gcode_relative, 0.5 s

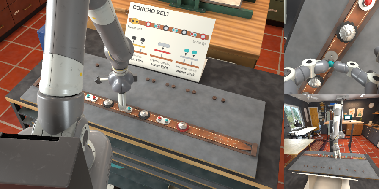R 455 -93 62, 0 0 -100, 99 16 0, 8, tips 0 -18 159, 30 98 175, 0 13 160, -30 95 176. Base. Camera -344 -231 958, 69 5 -73, 7 -100 1

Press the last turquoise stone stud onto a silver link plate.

G91 G1 X2.6 Y-10.0 Z-7.8 A0.0 B-0.1 C-3.8 S0.0
M100 (index) 0.0 -1.1 0.3
